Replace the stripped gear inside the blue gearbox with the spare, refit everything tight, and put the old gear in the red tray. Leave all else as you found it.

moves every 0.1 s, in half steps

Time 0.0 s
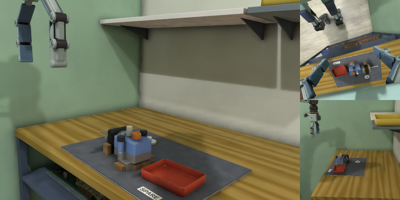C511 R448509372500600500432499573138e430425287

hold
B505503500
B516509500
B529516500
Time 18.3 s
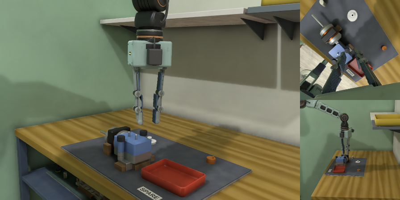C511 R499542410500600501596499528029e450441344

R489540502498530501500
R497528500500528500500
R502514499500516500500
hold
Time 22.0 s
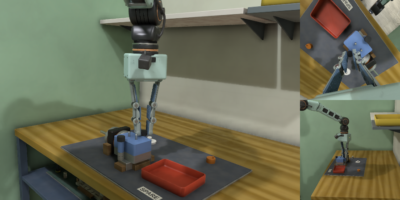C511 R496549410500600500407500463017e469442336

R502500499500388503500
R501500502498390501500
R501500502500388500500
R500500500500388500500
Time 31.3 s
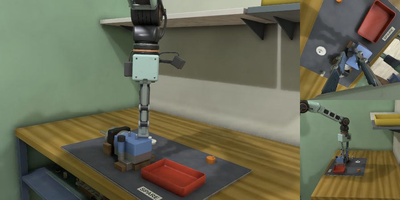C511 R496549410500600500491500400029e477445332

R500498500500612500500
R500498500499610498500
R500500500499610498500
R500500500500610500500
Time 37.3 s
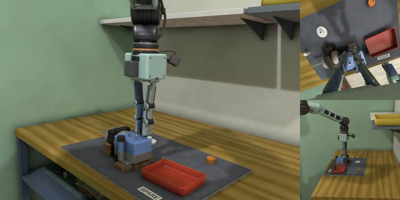C511 R496549410500600500561500421017e483447329

hold
R501504502500502500512
hold
R501502502
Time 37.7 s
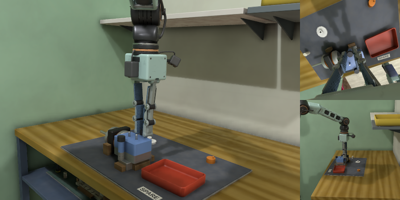C511 R496549410500600500561500421028e483448330

hold
R500500500500508500500
R500500500500546500500
R498500501500586500500
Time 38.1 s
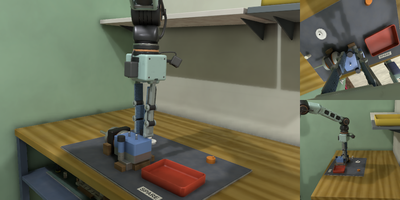C511 R496549410500600500549500413029e482447330

R498498501500606500500
R500498500500612500500
R502500499500612500500
R500500500499610498500
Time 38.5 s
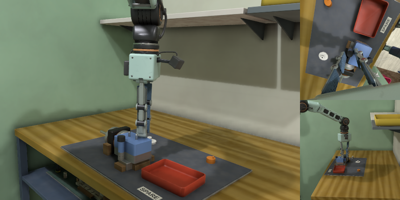C511 R496549410499600500469500405029e475444333

R500500500499610498500
R500500500500610500500
R500500500502612499500
R500500500499612498500
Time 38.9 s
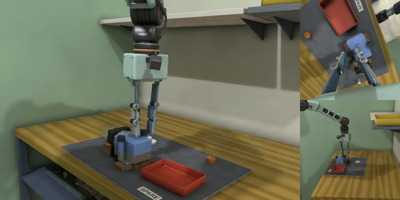C511 R496549410499600500414500449029e470442335

R500500500500612500500
R500498500500612500500
R499498498500610500500
R500500500499612498500
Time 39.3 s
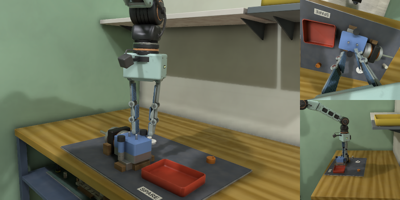C511 R496549410500600500404500530029e464441338

R502502499499612498500
R500500500500610500500
R500500500502610499500
R500500500502610499500
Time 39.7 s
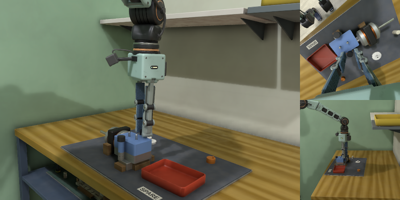C511 R496549410500600500468500595029e459441341

R500500500500612500500
R500498500500612500500
R500500500499612498500
R499500498499610498500
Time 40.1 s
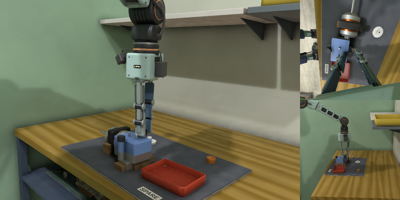C511 R496549410500600500549500587029e455441343

R500500500500610500500
R500500500502612499500
R500500500502610499500
R500500500500602500500
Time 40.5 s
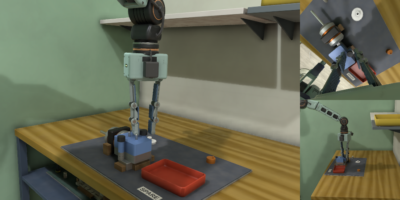C511 R496549410500600500595500532030e450442346

R500500500500562500500
R500500500499524498500
hold
R501500502500498500483
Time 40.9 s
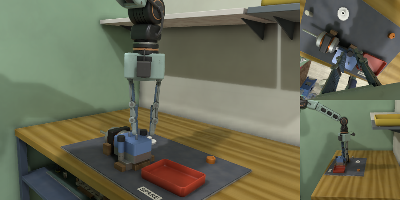C511 R496549410500600500600500493030e448442347

hold
R500500500
hold
hold
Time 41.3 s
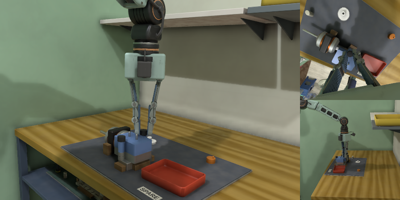C511 R497549410500600500600500494017e448442347

hold
R500500500500492500494
R500500500500454500500
R500502500500414500500
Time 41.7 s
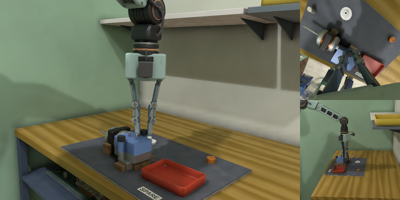C511 R497549410500600500600500501017e449442347

R500502500500396500500
R500502500498388501500
R500502500498388501500
R500502500500388503500
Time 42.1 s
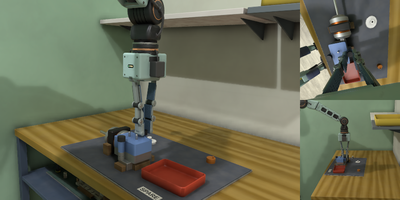C511 R497549410501600500562500579017e453441344

R499502498500390503500
R499502498498390501500
R499502498498388501500
R499502498498390501500
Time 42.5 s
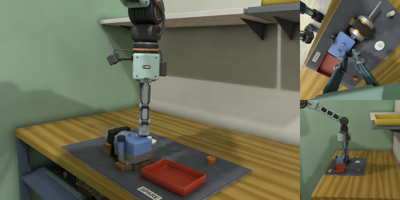C511 R497549410500600500494500600017e458441341

R499502498498388501500
R499502498498390501500e531504486
R499502498498390501500
R499504498498388501500
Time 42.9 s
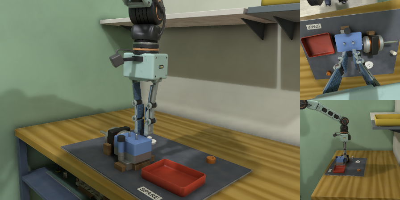C511 R496549410500600500416500554017e464441338

R499504498498388501500
R500504500498388501500
R500504500498388501500
R500504500498390501500
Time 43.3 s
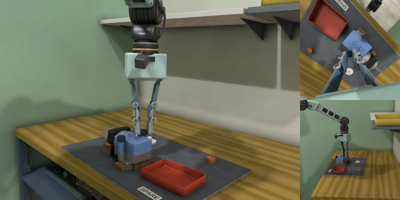C511 R496549410500600500404500473017e469442336

R500504500498390501500
R500504500500388503500
R500504500500388503500
R498504501500390500500
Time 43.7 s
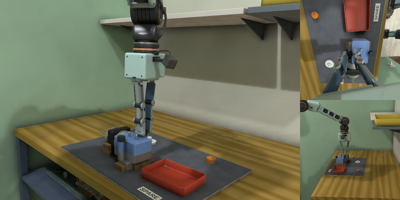C511 R496549410500600500446500416017e474444333

R498504501500390500500
R498504501501388502500
R500504500500390503500
R500504500498398501500
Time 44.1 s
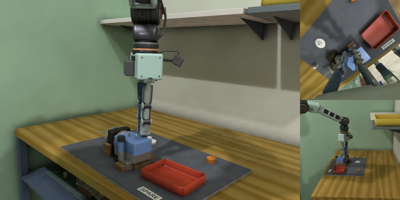C511 R496549410500600500537500407017e480446330

R500504500500438500500
hold
hold
hold
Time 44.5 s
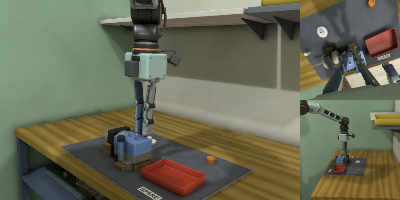C511 R496549410500600500561500420017e482447329

R498504501500500500512
hold
hold
hold
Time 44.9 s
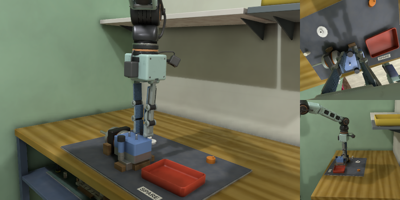C511 R496549410500600500561500421029e482447329

hold
hold
R500498500500528500500
R500496500500560500500
R500496500500586500500
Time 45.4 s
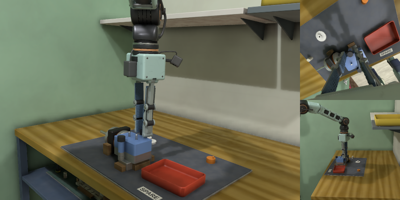C511 R496549410500600500542500409029e480446330

R502496499500598500500
R500496500500604500500
R500496500500606500500
R500496500500604500500
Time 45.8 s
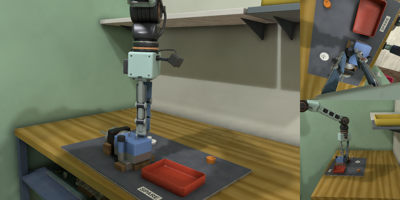C511 R496548410500600500476500403029e474444332

R500496500500606500500
R500496500499608498500
R500498500499606498500
R500496500500606500500
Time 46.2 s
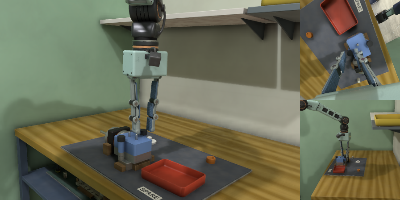C511 R496547410500600500409500458029e469442335

R500494500500600500500
R499486498500578500500
R492476494500554500500
R477472477500540500500
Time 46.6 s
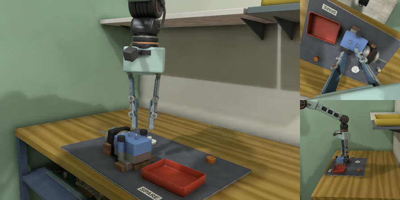C511 R496545410500600500401500512029e464440335

R457478463500538500500
R446494454500536500500
R448510453500536500500
R464520468500538500500
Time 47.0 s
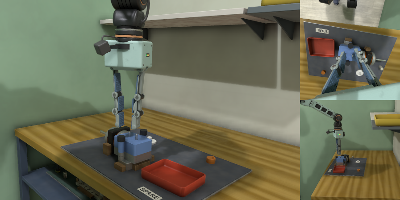C511 R485543401500600501410500543029e456433328

R484522485498542501500
R496518495498566501500
R499510498500590500500
R497504500500602500500
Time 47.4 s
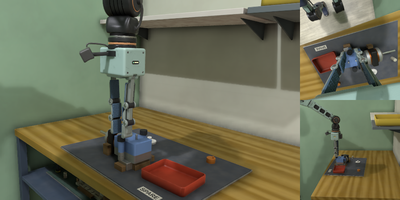C511 R483546399500600500433500575029e453433328

R500504500500608500500
R501506502500608500500
R500504500500606500500
R500504500500606500500
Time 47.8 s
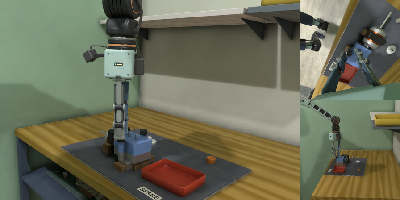C511 R483547399500600500516500599029e450433331

R500504500500608500500
R500504500499606498500
R500504500499606498500
R500504500502592499500
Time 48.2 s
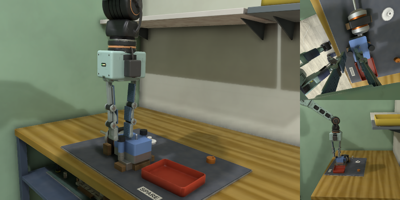C511 R483548399500600500582501557029e447434333

R500504500502572499500e496500501
R500502500500542500500
hold
hold
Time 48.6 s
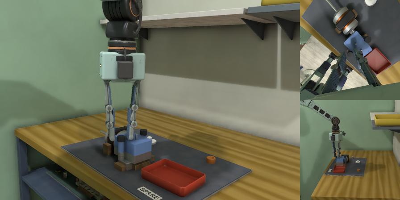C511 R483549399500600500597500525029e446434333

hold
R500502497
R502502496500500500470
R503502497
hold
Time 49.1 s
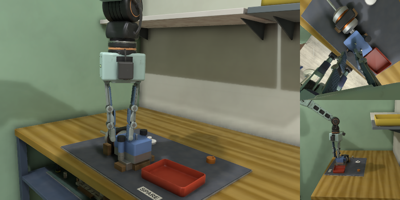C511 R483549398500600500597500526022e446434333

hold
hold
hold
hold
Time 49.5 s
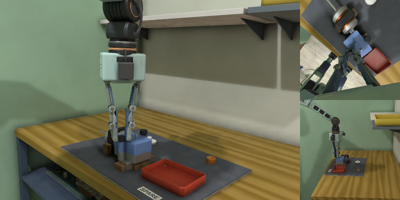C511 R483549398500600500597500526017e446434333

hold
R500500500500490500500
R500500500500480500500
R500500500500472500500
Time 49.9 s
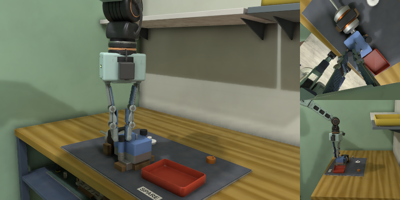C511 R483549398500600500595500532017e447434333

R500500500500466500500
R500500500500458500500
R498500501500450500500
R498500501500436500500
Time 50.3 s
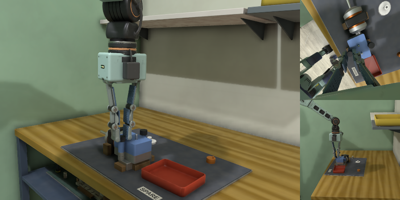C511 R483549398500600500580500559017e448434332

R498500501500422500500
R498500501500410500500
R500500500500398500500
R500500500498388501500
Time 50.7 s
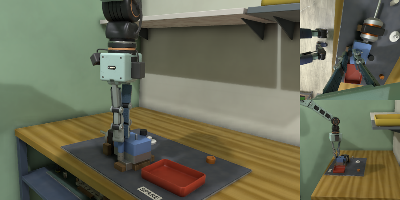C511 R483549398500600500526500596017e451433331

R500500500498388501500
R500500500498390501500
R500500500498390501500
R500500500498390501500
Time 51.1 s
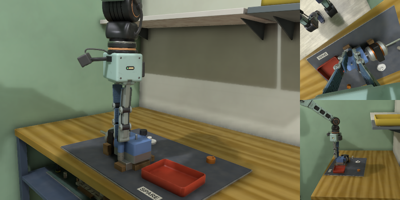C511 R483549398500600500455500589017e454433329

R500500500498386501500
R500500500498388501500
R499500498498390501500
R499500498500390500500
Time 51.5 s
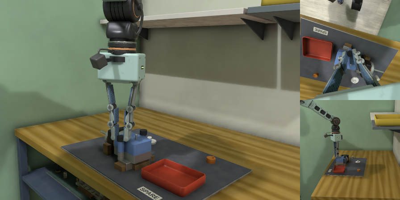C511 R483549398500600500403500526017e458434327

R499500498500388500500
R500500500498390501500
R500500500498390501500
R502500499500388500500
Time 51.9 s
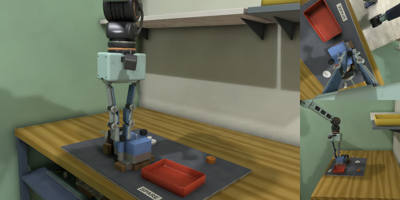C511 R483549398500600500416500446017e462435326

R500500500500390500500
R500500500498388501500
R500500500498388501500
R500500500498388501500
